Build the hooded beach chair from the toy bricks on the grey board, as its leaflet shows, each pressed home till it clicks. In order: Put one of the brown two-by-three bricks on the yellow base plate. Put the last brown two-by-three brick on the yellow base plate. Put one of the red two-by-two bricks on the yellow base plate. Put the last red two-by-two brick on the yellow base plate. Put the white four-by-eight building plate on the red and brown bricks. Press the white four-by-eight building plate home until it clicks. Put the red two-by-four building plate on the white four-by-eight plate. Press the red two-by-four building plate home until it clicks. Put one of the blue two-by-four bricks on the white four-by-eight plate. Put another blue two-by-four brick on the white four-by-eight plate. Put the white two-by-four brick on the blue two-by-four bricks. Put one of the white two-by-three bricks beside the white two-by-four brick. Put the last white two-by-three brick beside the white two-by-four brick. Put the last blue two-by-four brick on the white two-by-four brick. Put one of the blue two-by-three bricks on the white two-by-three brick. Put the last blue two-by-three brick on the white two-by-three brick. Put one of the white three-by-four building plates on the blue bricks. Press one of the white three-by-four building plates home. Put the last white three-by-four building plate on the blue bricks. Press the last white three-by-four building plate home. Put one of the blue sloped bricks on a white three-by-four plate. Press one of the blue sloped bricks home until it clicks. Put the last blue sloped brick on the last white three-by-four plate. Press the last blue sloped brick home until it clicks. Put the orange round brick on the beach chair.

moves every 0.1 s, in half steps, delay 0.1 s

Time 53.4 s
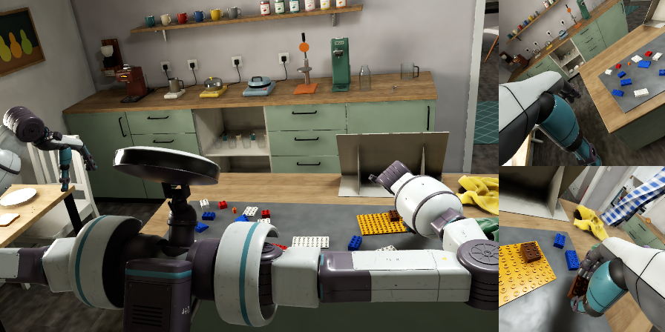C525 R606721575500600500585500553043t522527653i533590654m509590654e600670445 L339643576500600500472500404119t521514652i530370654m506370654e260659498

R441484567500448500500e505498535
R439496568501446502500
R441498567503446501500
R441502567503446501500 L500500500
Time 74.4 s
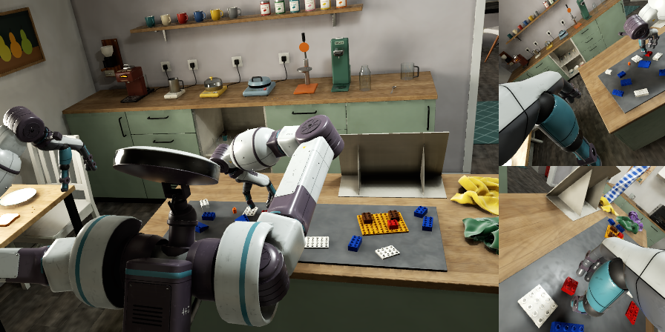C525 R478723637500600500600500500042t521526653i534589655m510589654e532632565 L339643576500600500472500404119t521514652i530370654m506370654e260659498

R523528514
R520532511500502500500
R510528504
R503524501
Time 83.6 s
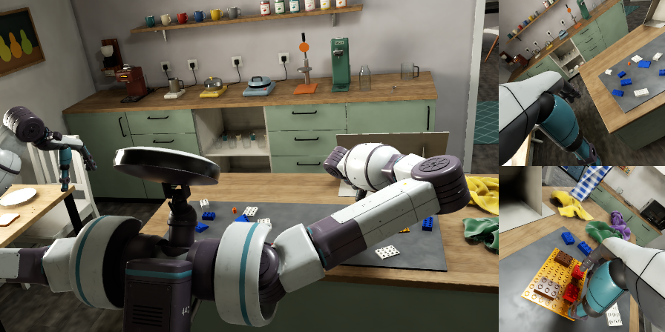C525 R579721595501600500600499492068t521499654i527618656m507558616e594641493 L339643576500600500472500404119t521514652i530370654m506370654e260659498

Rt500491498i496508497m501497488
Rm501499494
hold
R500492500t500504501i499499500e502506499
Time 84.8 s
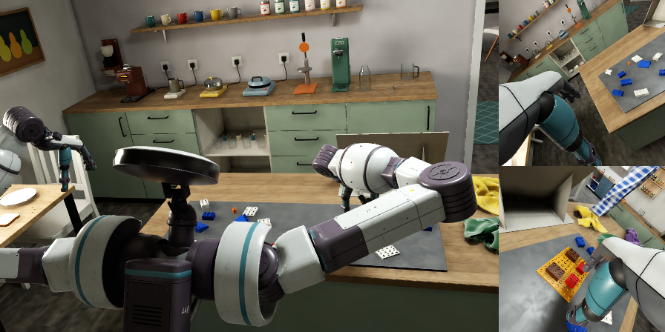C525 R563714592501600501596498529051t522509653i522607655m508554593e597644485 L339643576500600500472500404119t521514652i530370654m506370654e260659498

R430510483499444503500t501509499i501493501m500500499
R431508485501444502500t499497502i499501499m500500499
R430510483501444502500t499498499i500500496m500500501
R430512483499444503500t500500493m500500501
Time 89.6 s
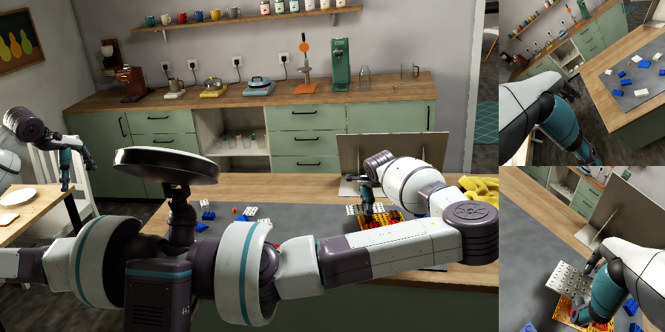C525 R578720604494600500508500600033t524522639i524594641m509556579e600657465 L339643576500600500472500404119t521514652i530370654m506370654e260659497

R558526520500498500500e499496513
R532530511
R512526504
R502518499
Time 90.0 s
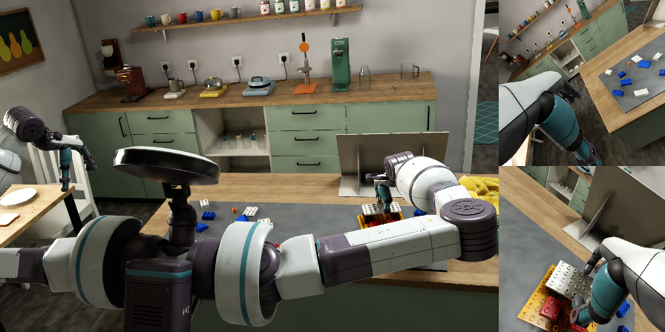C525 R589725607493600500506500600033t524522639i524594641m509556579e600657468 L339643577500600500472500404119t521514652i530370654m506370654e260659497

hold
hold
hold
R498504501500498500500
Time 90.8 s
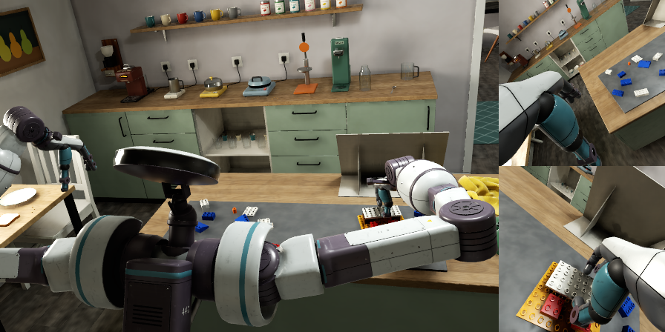C525 R588728607493600500505501600033t524522639i524594641m509556579e600658468 L339643577500600500472500404119t521514652i530370654m506370654e260659497

R500510500
R500510500
R500508500
R500508500
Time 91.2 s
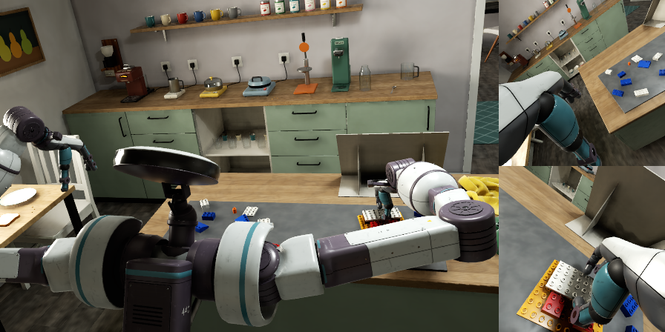C525 R588730607492600499504501600033t523522639i523594641m509556578e600658469 L339643576500600500472500404119t521514652i530370654m506370654e260659497

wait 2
R500502500
R500498500
R500496500500502500500
R500496500500504500500
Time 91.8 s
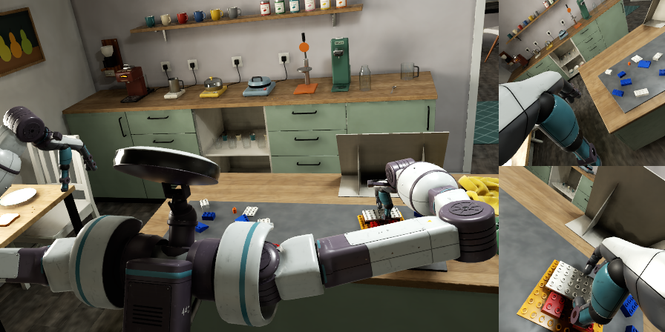C525 R588730607492600499505501600033t523522639i523594641m509556578e600658469 L339643577500600500472500404119t521514652i530370654m506370654e260659497

Rt501510498
R499502498
R500508500
R500510500
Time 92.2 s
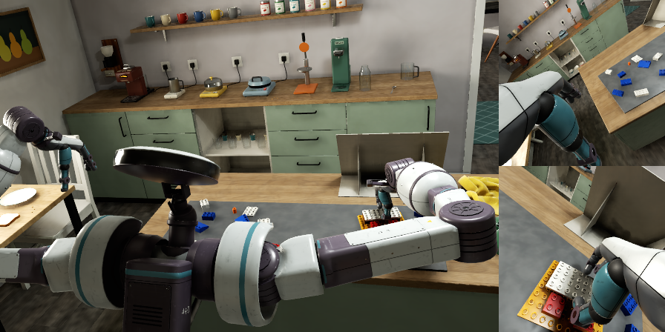C525 R588730607492600500506501600033t523522639i523594641m509556578e600658468 L339643576500600500472500404119t521514652i530370654m506370654e260659497

R500506500
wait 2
Rt500505499i500495499
R500502500t500501500i500500501
R500500500t500499501i500501501
R500498500t500499502i500501502
R500494500t499498503i499502503
R500490500t499498503i499502503
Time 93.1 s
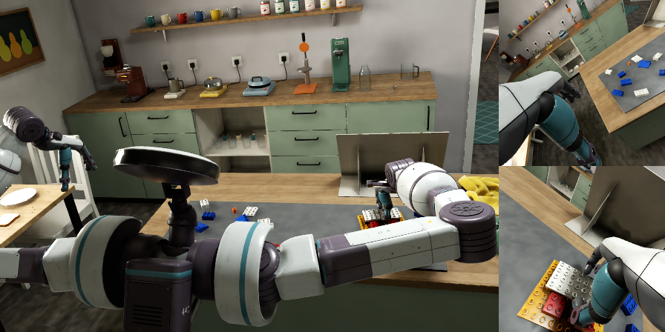C525 R588730607492600500506501600035t522520641i523596643m509556578e601658468 L339643577500600500472500404119t521514652i530370654m506370654e260659497

R500488500t499497505i499503504m500499504
R500488500m500499507
R500486500t500498502i500502502m500500507
R500486500m500500508
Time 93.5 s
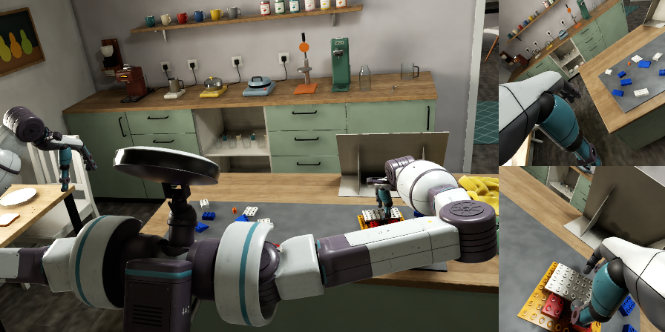C525 R588727607492600499506501600040t522517646i522599647m509555585e600658468 L339643577500600500472500404119t521514652i530370654m506370654e260659497

R500488506499500498500m500500507
R500494515500500496500t501502496i500499497m500499506
R501502528500500494500t501505491i501495492e497486529
R502510536501500493500t501504492i501496492e495482536
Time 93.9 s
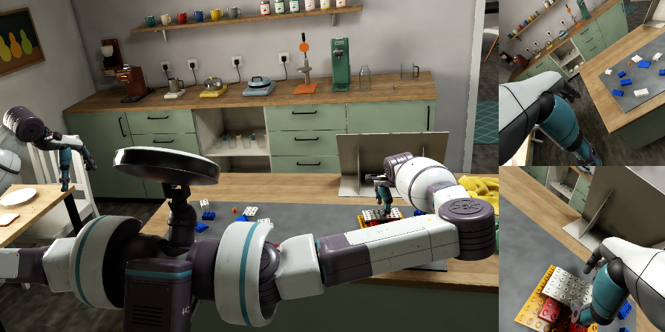C525 R588726610495600499506501600035t523520642i523597643m509554593e600656471 L339643576500600500472500404119t521514652i530370654m506370654e260659497

R503510538501500493500t502504492i502496492e495488536
R502510532501500493500t501504500i501496500m500500499
R500508522500500494500t500500499i500499498m500501500
R500510511t500500501i500499499m500501500
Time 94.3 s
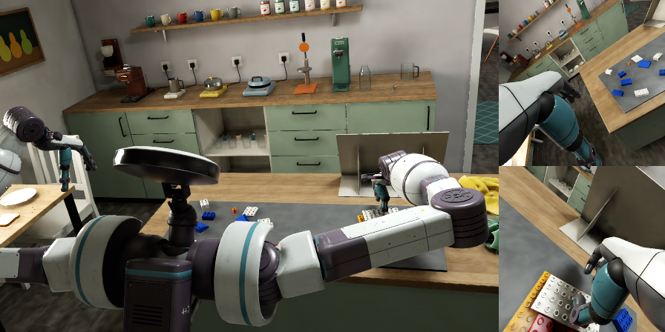C525 R589728617499600500506500600029t524524637i524592638m509554592e599655477 L339643577500600500472500404119t521514652i530370654m506370654e260659497

R501514502t501504499i501495497m500500497
R500514500502500499500t500500499i500501500m500499500
R500512500t500503498i500498499m500499499
R500516500t500497497i500503499m500500502
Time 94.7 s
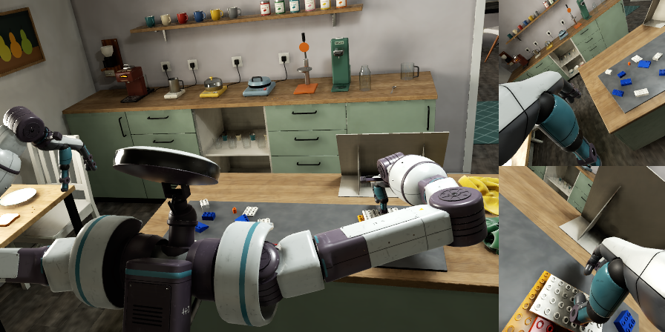C525 R589730618500600500506500600026t524526635i524591636m509554592e599655479 L339643576500600500472500404119t521514652i530370654m506370654e260659497

R500520500
R500522500t501497499
R502524499
R502530499
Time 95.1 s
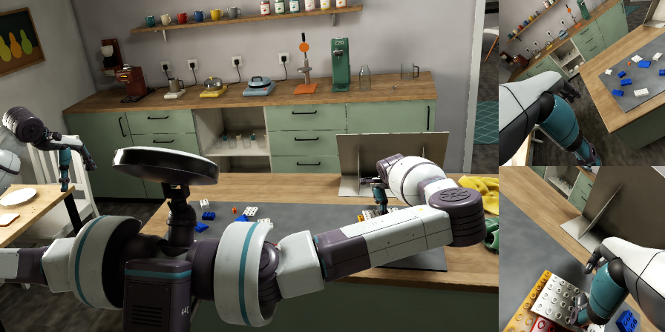C525 R589731618500600500506500600029t523524631i525592635m509554593e599656480 L339643576500600500472500404119t521514652i530370654m506370654e260659497

R502536499t502498502
R504540500
R504546500 L505500507500502500500
R504550500t504497503
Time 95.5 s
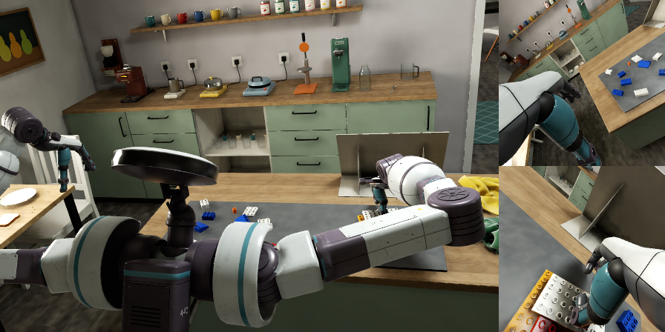C525 R589732617501600499506501600029t522525631i525592635m509554593e599656481 L339643576500600500471500404119t521514652i530370654m506370654e260659497

R504546500 L507500506500500500500
Rt505497504
hold
Rt506496504
R504544500t506496505
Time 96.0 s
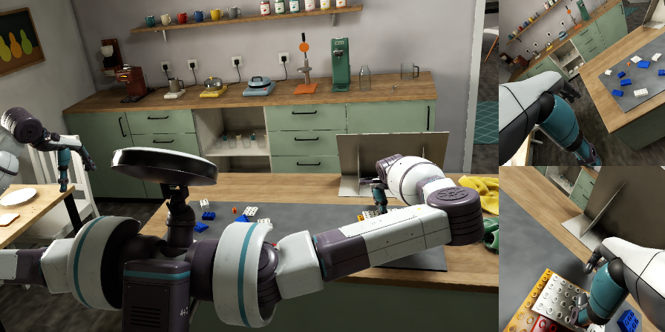C525 R589732617501600498506502600028t523525631i525592635m509554593e599656481 L339643576500600500471500404119t521514652i530370654m506370654e260659497

R504532500
R504518500t506495505
R502506499t506495506
R501494497e501494487
R499486498
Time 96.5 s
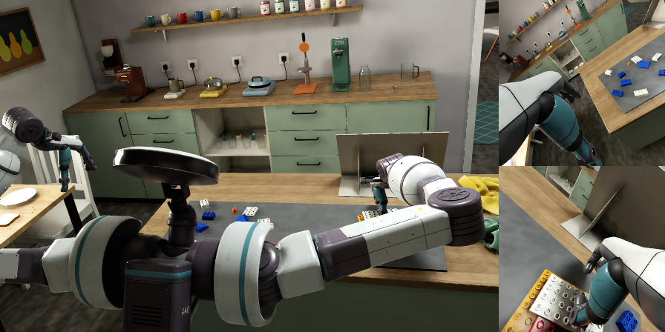C525 R589731618500600498506502600030t526523634i525592635m509554593e599655480 L339643577500600500472500404119t521514652i530370654m506370654e260659497

R499480498t501497502
R499474498t497501498
R497470499t496503496
R485462495500504500500
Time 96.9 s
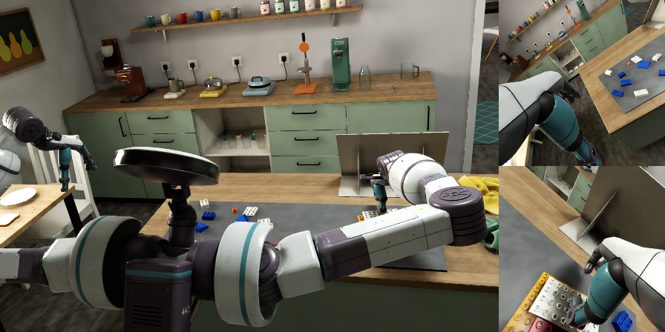C525 R589727617500600500506500600033t528520637i525592635m509554593e599654479 L339643576500600500471500404119t521514652i530370654m506370654e260659497

R469454489500506500500t498503498i500498500
R446458479500506500500t499505499i500495500
R423472469500508500500t499505500e501488480
R405486463500512500500e500490485
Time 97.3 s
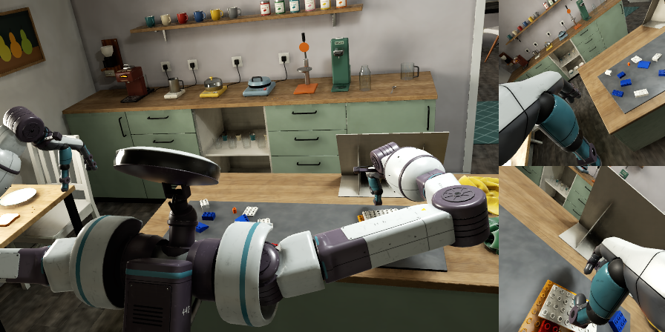C525 R580718614500600500510500599025t524526633i525589635m509554593e599652474 L339643577500600500471500404119t521514652i530370654m506370654e260659497

R395496459498512501500t500501500i500499500e500490489
R390502458498514501500t501503499i501496499m500500498
R390504458499514503500t500501500i500499500m500500501
R390504458499514503500t500501500i500498500m500500499
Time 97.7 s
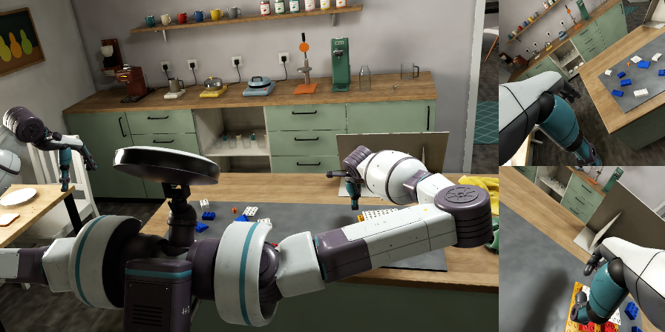C525 R560717606501600500519499598021t524529633i525587635m509554592e599651473 L339643576500600500471500404119t521514652i530370654m506370654e260659497

R392504458498516501500i500501501m500500501e493480531
R390504458498516501500
R388504459498516501500
R390506458498516501500
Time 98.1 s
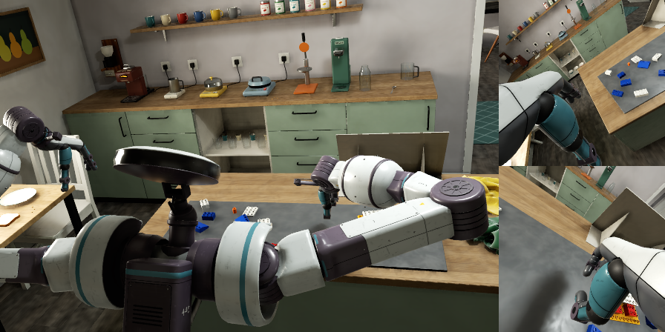C525 R534717595500600501533499595020t524530633i525586635m509554593e598647482 L340643576500600500471500404119t521514652i530370654m506370654e260659497

R391504460498514501500e477466576
R393506477498514501500e467460598
R397508490498514501500e460462609
R402516471498510501500e457474600
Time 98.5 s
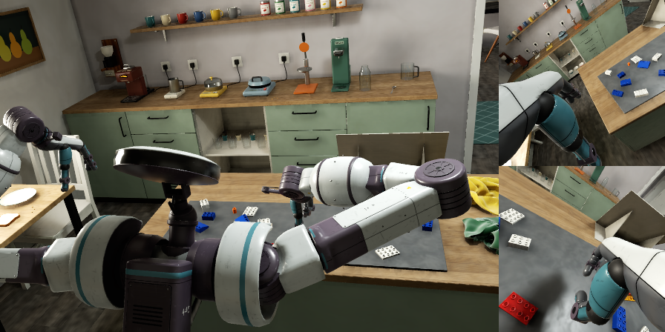C525 R510718588500600501543499590020t524530633i526586635m509554593e591640501 L340643576500600500472500404119t521514652i530370654m506370654e260659497

R410522444497508499500e464480582
R432528450498508501500
R455536475496506502500
R476536495
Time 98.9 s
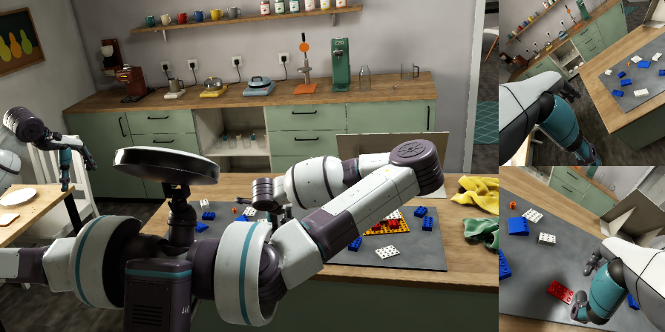C525 R493723579500600501550499587020t524530633i526586635m509554593e584638517 L339643576500600500471500404119t521514652i530370654m506370654e260659497

R492530501
R498516501500500500500
hold
hold
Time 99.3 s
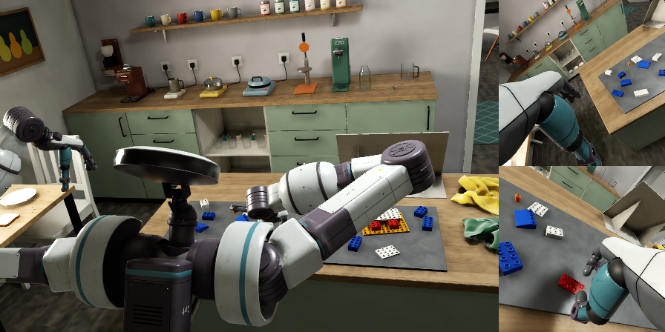C525 R491728579500600500550500587020t524530633i526586635m509554593e583640520 L340643577500600500471500404119t521514652i530370654m506370654e260659497

hold
R501502502
hold
R502510504
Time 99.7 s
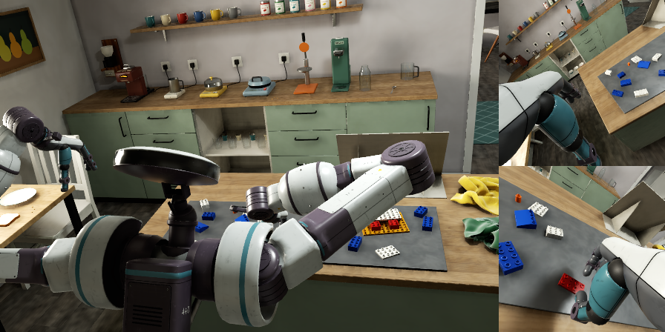C525 R491728579500600500550500587020t524530633i526586635m509554593e583641520 L339643576500600500471500404119t521514652i530370654m506370654e260659497

R501526513500502500500
R499536518e488516524
R499534513e490514519
R500528504e496514510
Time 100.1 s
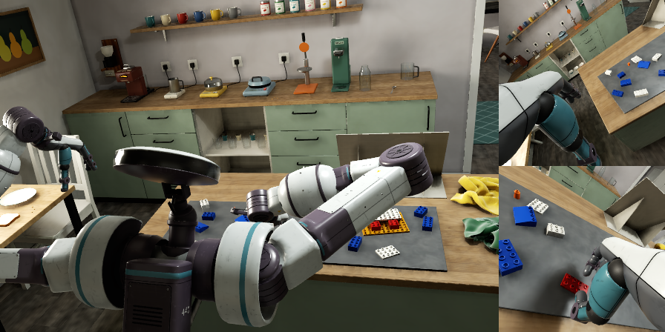C525 R491734582500600499551500586020t524530633i526586635m509554593e581644524 L340643576500600500472500404119t521514652i530370654m506370654e260659497

R500524500
R500518500
R500514500
R500508500t500503500i500496500
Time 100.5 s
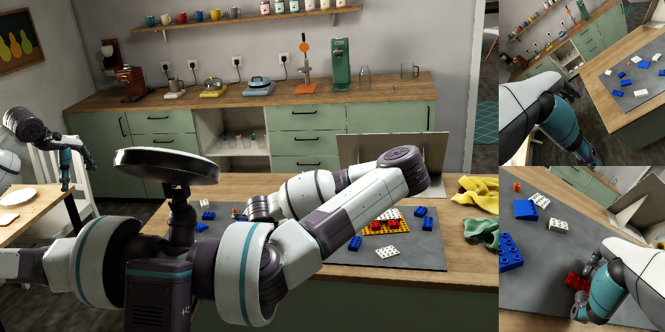C525 R491739582500600500551500586020t524530633i526586635m509554593e581646525 L340643576500600500471500404119t521514652i530370654m506370654e260659497

Rt500507500i500495500
R500500500t500509500i501495500
Rt500502500i501495500
Rt500498500i500497499
